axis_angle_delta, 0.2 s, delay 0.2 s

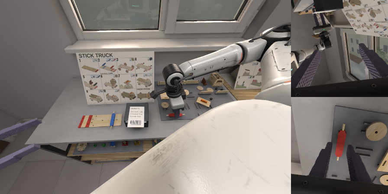R 283 -338 45, -14 -24 -96, 86 -51 0, 34. L 431 196 183, 0 -100 0, 100 0 0, 89. Base. Head -33 49. Camera 136 -43 498, 55 -36 -75, -55 -84 0

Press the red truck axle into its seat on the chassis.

right position: 0.2 0.0 -0.6; rotation: 0.26 -0.80 0.55 0.2
base: 0.0 0.0 0.0
